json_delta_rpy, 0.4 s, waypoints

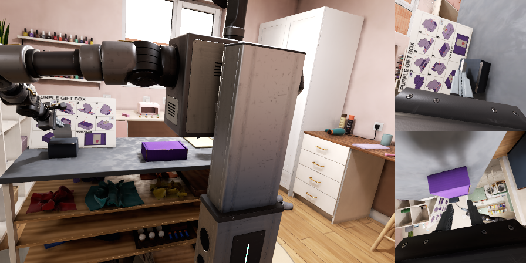R 506 -117 928, 0 88 -47, -100 0 0, 33. L 558 540 970, 76 -38 -53, -57 0 -82, 0. Base. Camera -635 380 1238, 89 -39 -23, -38 -92 9

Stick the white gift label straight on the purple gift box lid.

{"right": {"position": {"x": -0.2, "y": 0.0, "z": 0.2}}, "left": {"position": {"x": -0.3, "y": -0.8, "z": 30.3}, "rotation": {"roll": 0.0, "pitch": 0.2, "yaw": -0.1}}, "base": {"forward": -0.1, "left": 0.0, "turn_left": 0.0}}
